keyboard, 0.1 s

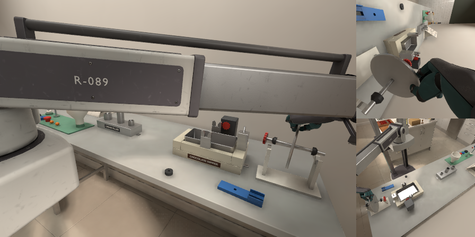R 417 198 536, 41 64 65, -85 0 53, 2, tips 16 41 120, 23 59 122, 4 58 122, -8 28 69, -17 29 62. Base. Camera 416, 1 31 95, 100 -3 0

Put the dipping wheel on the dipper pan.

> a7 r16 w5 e4 x2
